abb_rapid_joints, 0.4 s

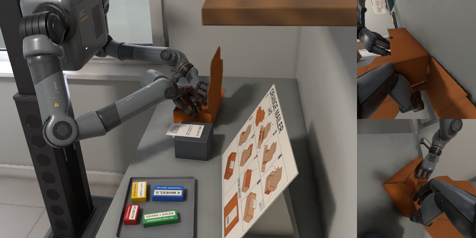R joints 9 32 -35 114 -147 48 125, 468 8 70, 63 -4 -78, 8 100 1, 28, tips 16 25 123, 26 69 124, 6 69 125, -13 40 66. L joints -18 29 -13 119 54 -35 -108, 507 214 29, 85 6 -52, -4 100 6, 14, tips 17 -24 107, 26 -66 109, 6 -44 75, -13 -40 66. Torso joints 699. Base. Camera 674 -1239 778, -18 84 -50, 98 18 -5
T_ROB_R: MoveAbsJ [8.9,32.1,-35.0,113.6,-146.7,47.6,125.0], vmax, fine, tool0;
T_ROB_R: g_MoveTo 27.8;
T_ROB_R: Set_thumb [16.3,25.0,123.1];
T_ROB_R: Set_index [25.6,69.3,124.4];
T_ROB_R: Set_middle [5.6,69.3,124.7];
T_ROB_R: Set_ring [-13.1,40.4,66.3];
T_ROB_L: MoveAbsJ [-18.5,28.9,-13.0,119.2,53.9,-35.4,-107.7], vmax, fine, tool0;
T_ROB_L: g_MoveTo 14.2;
T_ROB_L: Set_thumb [17.4,-24.0,107.5];
T_ROB_L: Set_index [25.7,-65.7,109.1];
T_ROB_L: Set_middle [5.6,-43.6,74.6];
T_ROB_L: Set_ring [-13.1,-40.2,66.3];
Set_torso [699.5];
Set_base [0.0,0.0,0.0];

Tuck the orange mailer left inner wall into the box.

T_ROB_R: MoveAbsJ [21.9,21.5,-33.8,100.5,-133.0,68.6,131.7], vmax, fine, tool0;
T_ROB_R: Set_thumb [16.4,25.1,123.1];
T_ROB_R: Set_index [25.4,69.0,124.5];
T_ROB_R: Set_middle [5.6,68.9,124.7];
T_ROB_R: Set_ring [-13.2,40.4,66.4];
T_ROB_L: MoveAbsJ [-14.8,40.0,-3.1,126.3,69.0,-59.8,-92.8], vmax, fine, tool0;
T_ROB_L: g_MoveTo 27.7;
T_ROB_L: Set_thumb [17.4,-16.0,107.7];
T_ROB_L: Set_index [26.5,-76.2,109.1];
T_ROB_L: Set_middle [5.6,-43.4,74.6];
T_ROB_L: Set_ring [-13.2,-40.1,66.2];
